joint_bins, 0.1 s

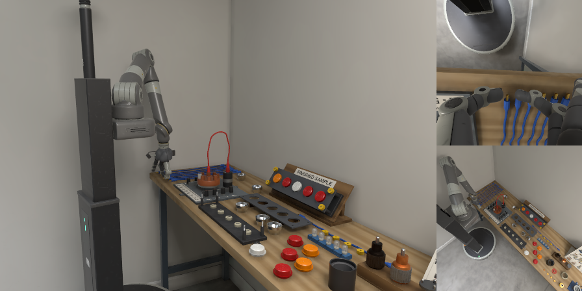R joints -56 57 -21 136 -44 -27 20, 330 180 20, 4 5 -100, 16 99 5, 20, tips 0 -23 158, 30 125 157, 0 21 160, -30 125 157. Torso joints 978. Base. Camera -526 -1517 558, 58 80 -18, 81 -59 1

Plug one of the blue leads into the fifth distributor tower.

128 128 128 128 127 128 129 34 128 128 128 128 128 128 128 128 128 128 128 128 127 128 128 128
